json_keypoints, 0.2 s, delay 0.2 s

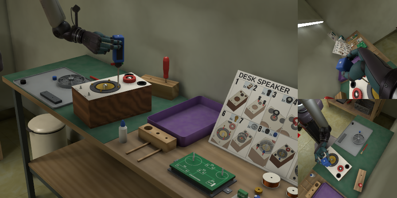R 544 -264 332, 88 -42 -24, -44 -90 -3, 36, tips 14 20 124, 24 70 126, 6 71 125, -9 41 58, -20 39 54. Base. Camera -424 -1495 821, 62 66 -43, 73 -68 1
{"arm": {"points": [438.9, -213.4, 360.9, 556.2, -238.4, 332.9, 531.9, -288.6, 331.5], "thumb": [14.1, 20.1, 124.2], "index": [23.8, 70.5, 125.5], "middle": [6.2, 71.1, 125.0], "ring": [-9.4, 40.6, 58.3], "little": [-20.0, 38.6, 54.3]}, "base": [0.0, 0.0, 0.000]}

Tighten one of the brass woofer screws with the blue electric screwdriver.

{"arm": {"points": [438.3, -212.9, 356.0, 552.3, -244.3, 327.2, 534.4, -281.4, 326.1], "thumb": [18.0, 55.8, 112.1], "index": [21.5, 52.0, 119.4], "middle": [5.4, 53.2, 118.1], "ring": [-9.6, 40.9, 57.7], "little": [-19.3, 38.5, 54.8]}, "base": [-0.1, -0.1, 0.000]}
